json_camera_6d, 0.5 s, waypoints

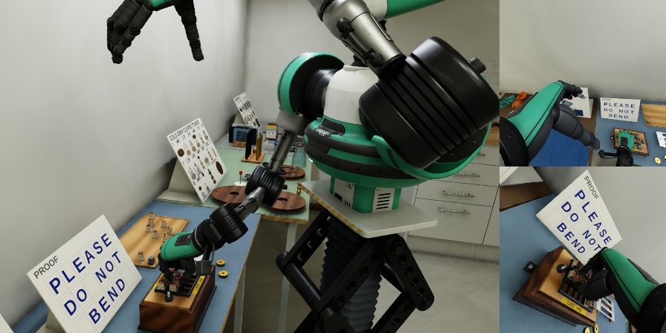R -167 254 848, -11 81 58, -97 -21 11, 4, tips 15 33 124, 16 58 125, 7 45 63, -10 42 56, -22 41 51. L -135 -172 556, -17 78 60, 94 -5 34, 96, tips 15 12 123, 21 -106 124, 4 -106 125, -13 -107 122, -28 -104 102. Base. Camera 611, 6 -95 -31
{"right": {"position": [-0.167, 0.254, 0.848], "rotation": [-0.214, 0.552, -0.806, -0.971, -0.212, 0.112], "gripper": 0.004, "thumb": [0.015, 0.033, 0.124], "index": [0.016, 0.058, 0.125], "middle": [0.007, 0.045, 0.063], "ring": [-0.010, 0.042, 0.056], "little": [-0.022, 0.041, 0.051]}, "left": {"position": [-0.135, -0.172, 0.556], "rotation": [-0.294, -0.621, 0.726, 0.940, -0.052, 0.336], "gripper": 0.096, "thumb": [0.015, 0.012, 0.123], "index": [0.021, -0.106, 0.124], "middle": [0.004, -0.106, 0.125], "ring": [-0.013, -0.107, 0.122], "little": [-0.028, -0.104, 0.102]}, "base": [0.000, 0.000, 0.000]}

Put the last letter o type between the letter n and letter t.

{"right": {"position": [-0.167, 0.254, 0.848], "rotation": [-0.214, 0.551, -0.807, -0.971, -0.213, 0.112], "gripper": 0.009, "thumb": [0.015, 0.029, 0.124], "index": [0.016, 0.061, 0.126], "middle": [0.007, 0.045, 0.063], "ring": [-0.011, 0.042, 0.057], "little": [-0.021, 0.041, 0.052]}, "left": {"position": [-0.135, -0.172, 0.556], "rotation": [-0.294, -0.621, 0.726, 0.940, -0.052, 0.337], "gripper": 0.096, "thumb": [0.015, 0.012, 0.123], "index": [0.021, -0.106, 0.124], "middle": [0.004, -0.106, 0.125], "ring": [-0.013, -0.107, 0.122], "little": [-0.028, -0.104, 0.102]}, "base": [0.000, 0.000, 0.000]}
